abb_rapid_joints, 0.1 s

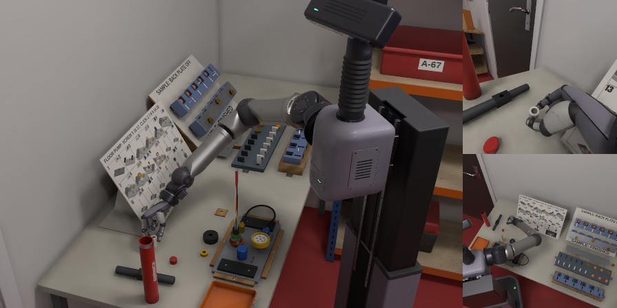R joints 40 65 108 88 -94 -11 34, 526 -223 56, 11 61 -79, 98 -18 0, 6, tips 13 25 104, 14 51 105, 6 37 55, -8 34 50. Torso joints 827. Base. Camera 662 1024 1126, -25 -81 -53, -96 29 0
MoveAbsJ [40.2,65.1,107.5,87.9,-93.7,-10.9,33.6], vmax, fine, tool0;
g_MoveTo 6.2;
Set_thumb [13.2,24.8,104.3];
Set_index [13.6,50.6,104.8];
Set_middle [5.7,36.7,55.5];
Set_ring [-8.1,34.2,49.7];
Set_torso [826.6];
Set_base [0.0,0.0,0.0];

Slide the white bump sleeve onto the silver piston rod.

MoveAbsJ [41.0,66.1,107.3,89.2,-95.2,-11.6,35.8], vmax, fine, tool0;
g_MoveTo 0.0;
Set_thumb [13.2,31.8,102.3];
Set_index [14.3,45.3,103.3];
Set_middle [5.7,37.2,54.4];
Set_ring [-8.1,34.7,48.5];
Set_base [0.0,0.3,0.0];
